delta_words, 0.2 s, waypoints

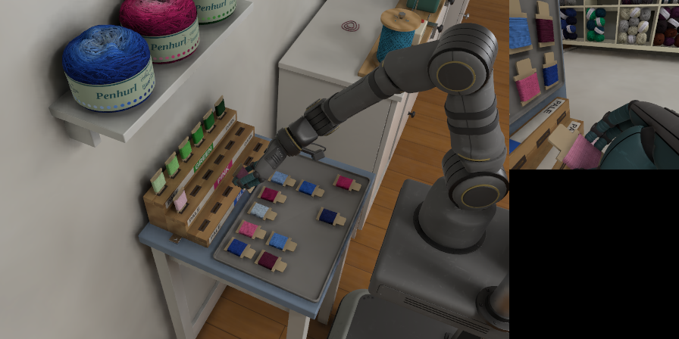R -23 795 709, -66 68 31, -44 -2 -90, 30, tips 12 18 104, 18 60 105, 3 61 105. Base. Camera 922, 0 74 68, 100 0 0

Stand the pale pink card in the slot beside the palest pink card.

R left 59 up 5 near 2 tipaway 6 ccw 1 tipleft 11 close 15t500510498i500494499m500497499 B500500500
